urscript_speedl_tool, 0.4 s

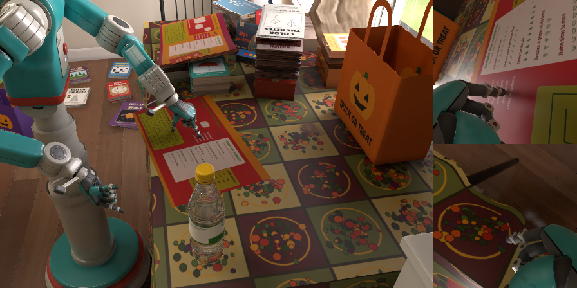R -223 640 607, 97 0 -24, 0 100 0, 47, tips 10 -8 81, 10 69 82, 4 29 49, -6 27 44, -14 25 40. L -88 640 851, 1 100 0, -96 1 28, 44, tips 9 8 81, 14 -70 82, 4 -23 48, -6 -23 42, -13 -23 39. Camera 1432, -1 63 78, 100 1 0

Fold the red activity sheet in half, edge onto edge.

speedl(in_tool([0.000, 0.000, 0.000, 0.00, 0.00, 0.00]), a=5) # right
rq_move(66) # right
set_thumb([0.000, 0.000, 0.000]) # right
set_index([0.000, 0.000, 0.000]) # right
set_middle([0.000, 0.000, 0.000]) # right
set_ring([0.000, 0.000, 0.000]) # right
set_little([0.000, 0.000, 0.000]) # right
speedl(in_tool([0.042, 0.031, 0.001, -0.01, 0.00, 0.36]), a=5) # left
rq_move(129) # left
set_thumb([-0.004, -0.025, 0.003]) # left
set_index([0.000, 0.000, 0.000]) # left
set_middle([0.000, 0.000, 0.000]) # left
set_ring([0.000, 0.000, 0.000]) # left
set_little([0.000, 0.000, 0.000]) # left
